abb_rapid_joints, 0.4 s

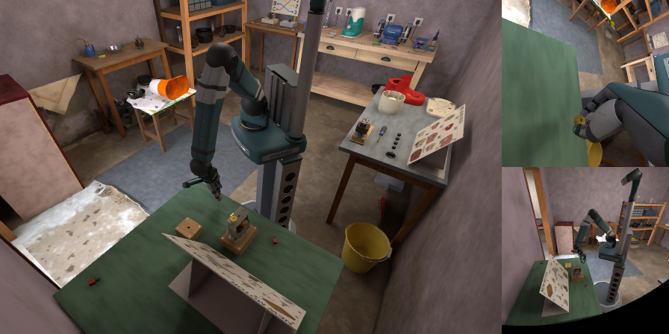R joints -37 36 123 49 143, 309 197 62, -17 32 -93, -38 -89 -24, 9, tips 15 30 124, 16 62 125, 6 44 64. Torso joints 709. Base. Camera 508 912 883, -33 -67 -67, -91 42 2
MoveAbsJ [-36.8,36.2,122.7,48.7,142.8], vmax, fine, tool0;
g_MoveTo 8.6;
Set_thumb [15.2,29.6,123.9];
Set_index [16.1,62.1,125.5];
Set_middle [6.4,44.3,63.5];
Set_torso [708.5];
Set_base [0.0,0.0,0.0];

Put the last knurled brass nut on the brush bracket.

MoveAbsJ [-38.1,28.7,127.4,39.6,114.3], vmax, fine, tool0;
g_MoveTo 0.0;
Set_thumb [15.9,38.0,121.7];
Set_index [17.2,53.1,123.0];
Set_middle [6.3,44.3,63.4];
